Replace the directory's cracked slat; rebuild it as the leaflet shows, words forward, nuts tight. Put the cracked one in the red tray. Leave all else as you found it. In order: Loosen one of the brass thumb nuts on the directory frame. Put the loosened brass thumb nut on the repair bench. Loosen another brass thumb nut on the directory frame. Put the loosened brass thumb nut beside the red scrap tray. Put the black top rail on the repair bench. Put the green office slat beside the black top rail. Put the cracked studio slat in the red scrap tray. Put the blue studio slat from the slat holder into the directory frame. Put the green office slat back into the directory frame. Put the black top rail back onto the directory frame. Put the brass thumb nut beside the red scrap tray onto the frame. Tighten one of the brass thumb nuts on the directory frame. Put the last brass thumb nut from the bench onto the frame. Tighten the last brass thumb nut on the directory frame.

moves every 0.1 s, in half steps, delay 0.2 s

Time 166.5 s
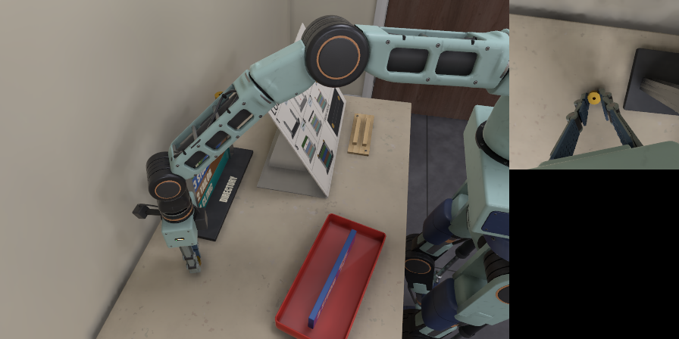C546 R457697372500600500491500600025e530580387

R497406504500458500500
R499402507499438498500
R500402509499428498500
R500402512500422500500
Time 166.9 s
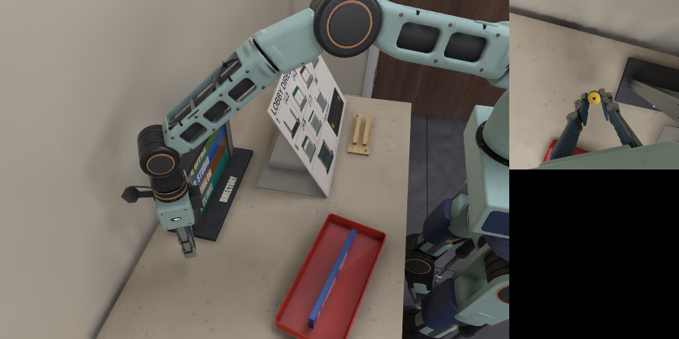C546 R457680373499600500474499596025e533568390

R499402514500420500500
R499404519501422497500
R497404527501420497500
R495408532500422500500
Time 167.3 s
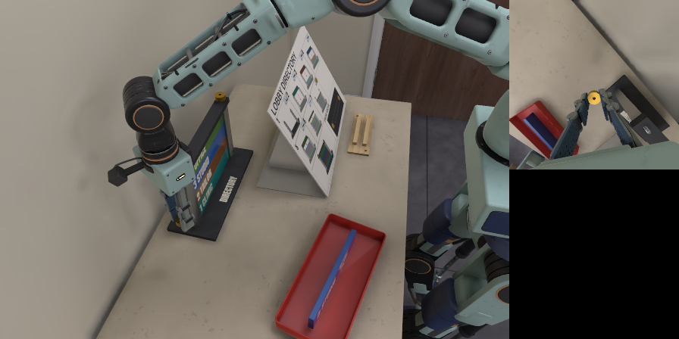C546 R457658375499600500425499566025e538558395

R496416546500422500500
R496424559500424500500
R493448570500440500500
R493472575500458500500
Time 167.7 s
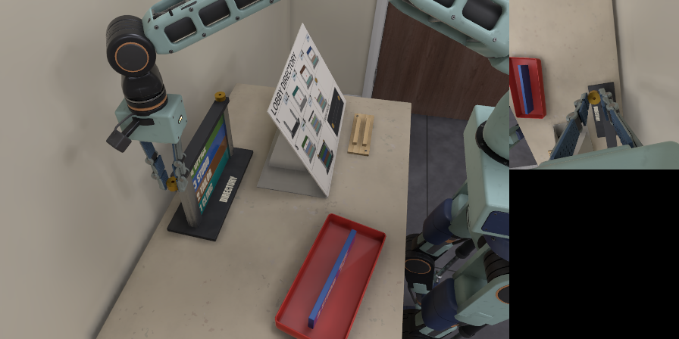C546 R457637383500600500401500512025e541553401

R495494557500476500500
R497508536502490499500
R497508515
R500504504
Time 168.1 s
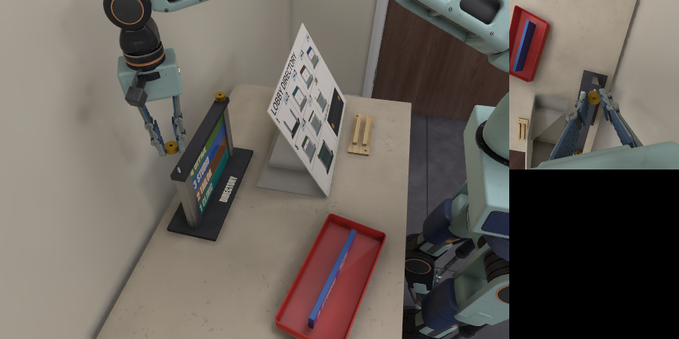C546 R456630397500600499403500478025e542553407

hold
hold
hold
hold
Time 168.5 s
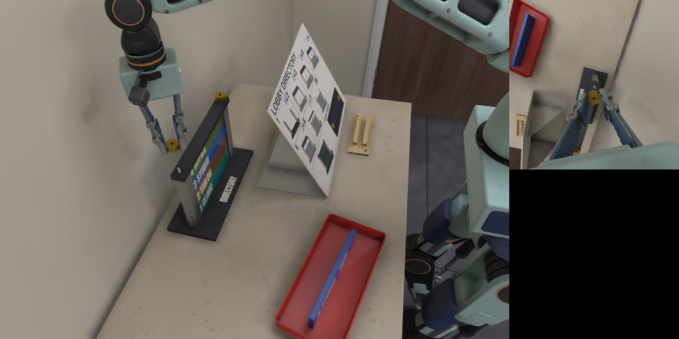C546 R456631399501600500403501476025e542554408

hold
R499516498
R497532499
R497546499498500501500
R500548500e497514515
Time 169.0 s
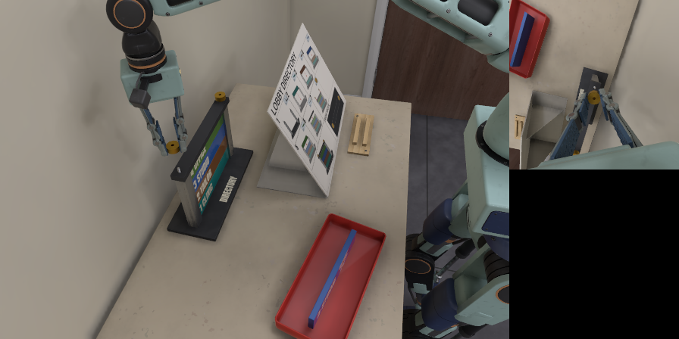C546 R456634399501600500403501476025e542554408

R500540500e497514511
R499526498e498508505
R501518497
R500516500
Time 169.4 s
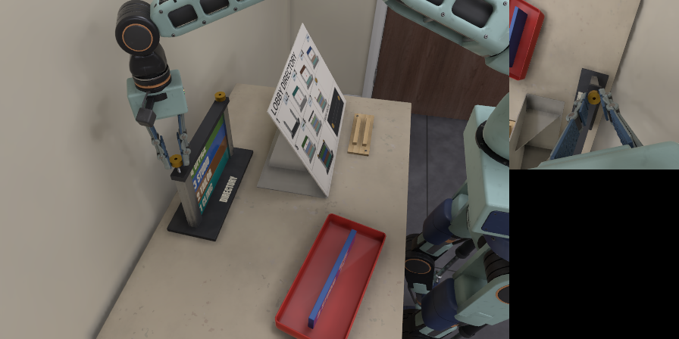C546 R455643399500600499403500476025e541558410

R500516500
R500514500
hold
hold
